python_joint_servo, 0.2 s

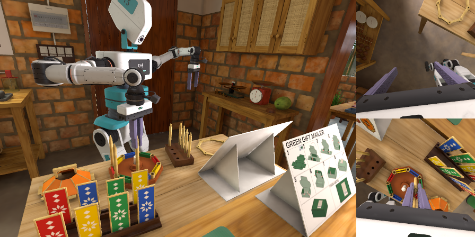R joints 96 72 -94 99 -88 91 35, 439 -411 195, 0 0 -100, -15 -99 0, 13. L joints -15 108 29 118 -68 93 -145, 350 375 300, 0 0 -100, 0 -100 0, 128. Torso joints 373. Base. Camera 837 -899 538, -40 85 -35, 90 44 6
right.servo_j([1.674, 1.263, -1.645, 1.735, -1.532, 1.588, 0.617])
right.gripper.move(0.013)
left.servo_j([-0.267, 1.887, 0.513, 2.054, -1.192, 1.625, -2.526])
left.gripper.move(0.128)
torso.move(0.373)
base.move(0.000, 0.000, 0.000)

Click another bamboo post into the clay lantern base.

right.servo_j([1.656, 1.291, -1.646, 1.706, -1.544, 1.572, 0.552])
right.gripper.move(0.000)
